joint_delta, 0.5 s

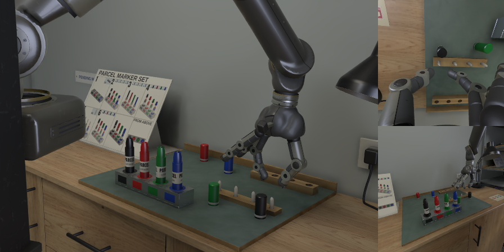R joints 58 47 7 94 -15 49 -130, 428 -441 111, 3 8 -100, 40 91 9, 30, tips 0 -28 175, 30 125 156, 0 26 178, -30 124 157. Torso joints 861. Base. Camera -653 -564 480, 93 29 -23, 31 -95 2

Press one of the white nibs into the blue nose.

R502531499497512462519501t500499500i500500500m500500500r500500500 B500500500
